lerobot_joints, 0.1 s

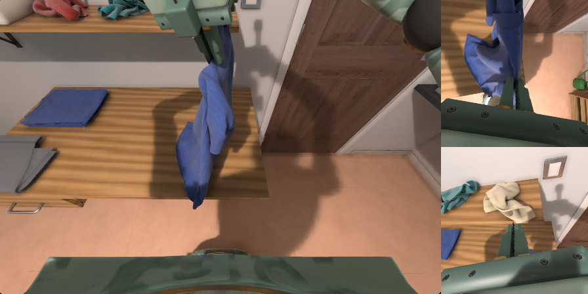R joints 115 9 -86 69 -144 78 34, 689 6 1274, 83 16 -53, 19 -98 0, 3. L joints 114 23 -74 106 129 -109 -77, 450 11 1221, 33 -28 -90, -33 -93 17, 6. Torso joints 336. Base. Head 0 54. Camera 140 0 1362, 58 0 -81, 0 -100 0
{"right_j1.pos": 115.0, "right_j2.pos": 9.2, "right_j3.pos": -86.0, "right_j4.pos": 69.5, "right_j5.pos": -144.0, "right_j6.pos": 78.1, "right_j7.pos": 34.4, "right_grip.pos": 3, "left_j1.pos": 114.5, "left_j2.pos": 23.4, "left_j3.pos": -73.5, "left_j4.pos": 105.7, "left_j5.pos": 129.1, "left_j6.pos": -108.8, "left_j7.pos": -77.4, "left_grip.pos": 6, "t1.pos": 336.2, "forward.pos": 0.0, "left.pos": 0.0, "turn_left.pos": 0.0, "pan.pos": 0.0, "tilt.pos": 54.3}

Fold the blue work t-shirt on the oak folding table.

{"right_j1.pos": 113.8, "right_j2.pos": 8.5, "right_j3.pos": -86.5, "right_j4.pos": 67.5, "right_j5.pos": -143.3, "right_j6.pos": 76.6, "right_j7.pos": 34.1, "right_grip.pos": 1, "left_j1.pos": 113.2, "left_j2.pos": 23.3, "left_j3.pos": -74.0, "left_j4.pos": 104.5, "left_j5.pos": 128.4, "left_j6.pos": -108.2, "left_j7.pos": -78.9, "left_grip.pos": 6, "t1.pos": 359.0, "forward.pos": 0.0, "left.pos": -0.1, "turn_left.pos": 0.0, "pan.pos": 0.0, "tilt.pos": 54.2}
